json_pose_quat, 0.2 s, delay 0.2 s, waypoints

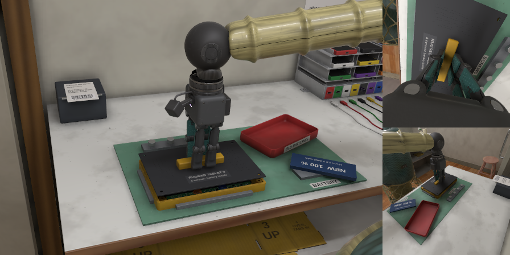R 638 8 60, 0 0 -100, 100 0 0, 20. Camera -31 285 513, 82 -31 -47, -33 -94 5
{"arm": {"position": [0.638, 0.008, 0.060], "rotation": [0.002, -0.706, -0.709, 0.000], "gripper": 0.020}}

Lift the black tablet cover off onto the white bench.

{"arm": {"position": [0.752, 0.000, 0.080], "gripper": 0.010}}
